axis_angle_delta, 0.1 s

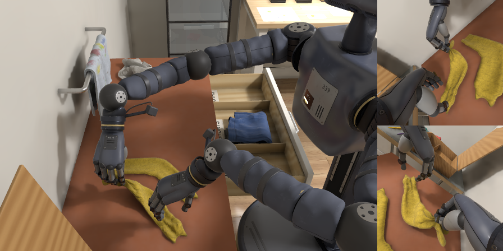R 680 13 824, 1 3 -100, 29 96 3, 0, tips 15 44 124, 22 52 126, 4 48 126, -13 47 122, -28 49 109. L 562 136 820, 2 0 -100, -97 25 -2, 42, tips 14 -18 124, 22 -75 126, 3 -75 126, -13 -75 121, -28 -77 109. Base. Camera 671 697 1550, -20 -75 -63, -97 25 0

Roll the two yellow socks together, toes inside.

right position: 0.0 0.0 0.0; thumb: 0.6 3.8 -2.4; index: -0.4 -2.4 -1.2; middle: 0.2 -1.3 -0.8; ring: 0.0 0.1 0.0; little: 0.0 0.0 0.0
left position: 0.2 0.2 -0.2; rotation: 0.00 0.00 -1.00 9.0; gripper: 4.1; thumb: 0.1 0.0 0.1; index: -0.1 0.1 0.0; middle: 0.1 0.1 0.0; ring: 0.0 0.0 0.0; little: 0.0 0.0 0.0
base: 0.0 0.0 0.0
